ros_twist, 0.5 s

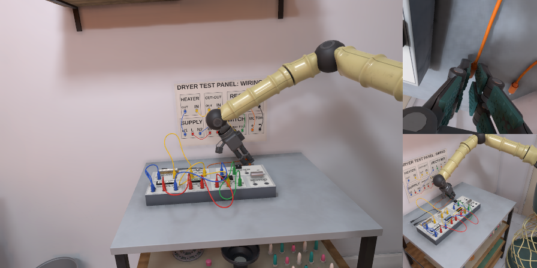R 763 -276 40, -34 -42 -84, 78 -62 0, 10. Camera 176 597 499, 66 -68 -30, -73 -68 -6

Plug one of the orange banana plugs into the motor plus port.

twist: {linear: {x: 0.000, y: 0.000, z: 0.066}, angular: {x: 0.00, y: 0.00, z: 0.00}}
gripper: {position: 0.005}
